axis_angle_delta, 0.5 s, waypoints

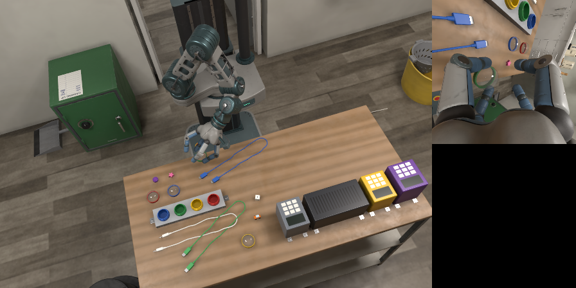R 360 -185 874, 23 -71 -67, -52 -67 53, 68, tips 0 -46 157, 41 0 156, 0 41 156, -47 0 157. Base. Camera 1169 -155 2186, -53 4 -84, 26 96 -12

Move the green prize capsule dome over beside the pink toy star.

position: -0.2 -5.8 -4.1; rotation: 0.02 0.02 -1.00 2.8; gripper: 6.7; thumb: 0.0 0.3 0.0; index: 0.2 0.0 0.1; middle: 0.0 0.2 0.1; ring: 0.4 -0.1 0.0
base: 0.0 0.0 0.0
